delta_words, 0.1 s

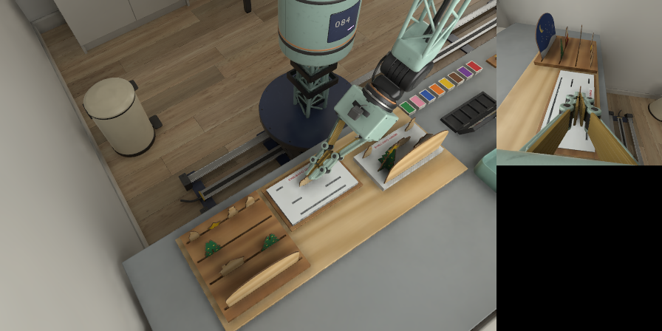R 106 898 504, -60 71 -38, -54 0 84, 2. Camera 965, -7 86 51, 100 8 0

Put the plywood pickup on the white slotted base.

R down 3 tipaway 0 close 2
